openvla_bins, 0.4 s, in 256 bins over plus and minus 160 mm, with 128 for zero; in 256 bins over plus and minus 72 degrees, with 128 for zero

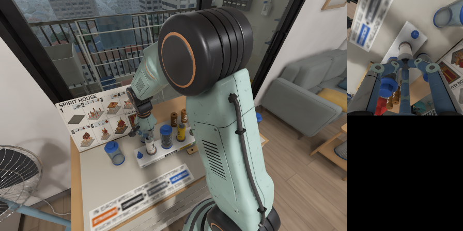R -123 97 690, 0 70 71, -55 -60 58, 13, tips 0 -13 146, 13 7 146, -12 7 146. Base. Camera 749, 0 -70 -71

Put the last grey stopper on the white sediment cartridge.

128 134 133 128 128 128 0 128 128 128 128 128 128 128 128 128 128 128 128
